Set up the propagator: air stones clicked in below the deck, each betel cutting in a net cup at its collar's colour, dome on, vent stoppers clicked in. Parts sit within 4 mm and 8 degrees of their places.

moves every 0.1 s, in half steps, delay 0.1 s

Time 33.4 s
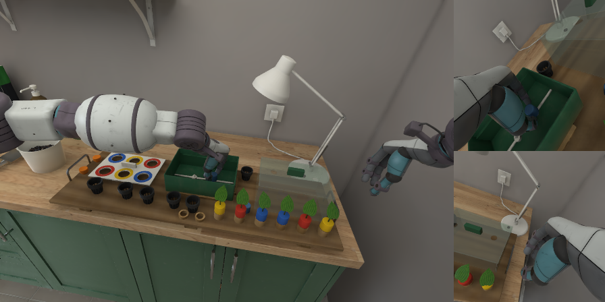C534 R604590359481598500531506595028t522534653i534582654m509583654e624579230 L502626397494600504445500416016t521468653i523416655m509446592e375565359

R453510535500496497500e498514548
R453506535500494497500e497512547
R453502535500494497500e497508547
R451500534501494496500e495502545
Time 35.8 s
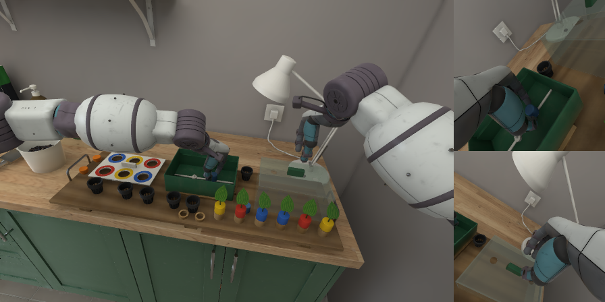C534 R567585383500600500518500598028t522534653i534582654m509583654e618573266 L502626397494600504445500416016t521468653i523416655m509446592e375565359

hold
R498520499
R494544498
R494560498
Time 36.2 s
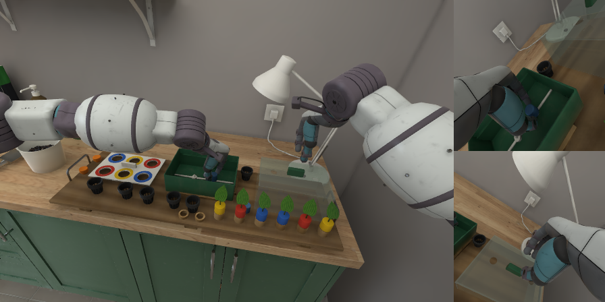C534 R566588383500600500518500598028t522534653i534582654m509583654e618575265 L501626398494600504445500416016t521468653i523416655m509446592e375565359

R494560498500498500500
R496554499
R498544499t500502500m500499500
R500526500t500505500i500497500m500496500
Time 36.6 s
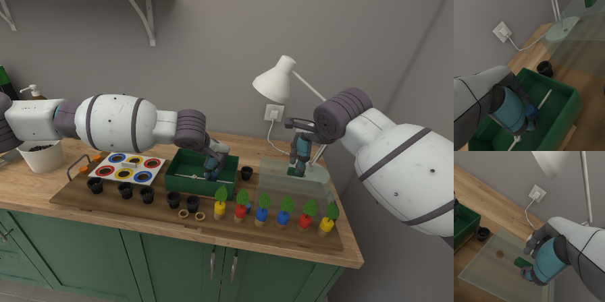C534 R565599383500600500518500598028t522534653i534582654m509583654e619578263 L502626398494600504445500416016t521468653i523416655m509446592e375565359

R500512500
Rt500504500i500496500m500496500
Rt500504500i500497500m500496500
Ri500497500m500496500
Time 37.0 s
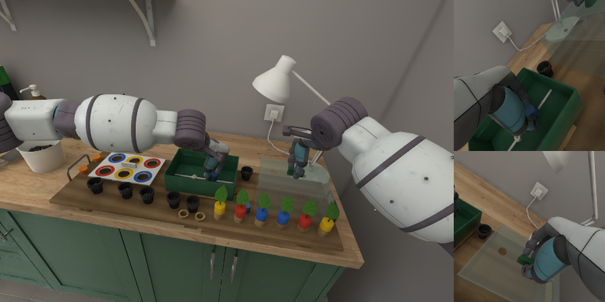C534 R565602383500600500518500598019t522539653i534578654m509578654e619579262 L502626398494600504445500416016t521468653i523416655m509446592e375565359

Rt500499500i500496500m500496500
Rm500496500
Ri500496500m500496500
Ri500496500m500496500
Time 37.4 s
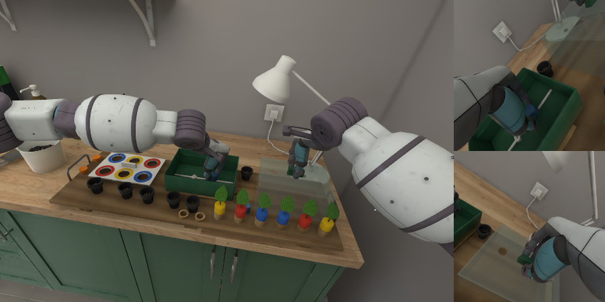C534 R565602383500600500518500598014t522539653i534574654m509573654e619579262 L502626397494600504445500416016t521468653i523416655m509446592e375565359

Ri500496500m500499500
Ri500496500m500501500
R500498497t500509498i499497499m500496498
R500494503t502520494i498493497m500491496
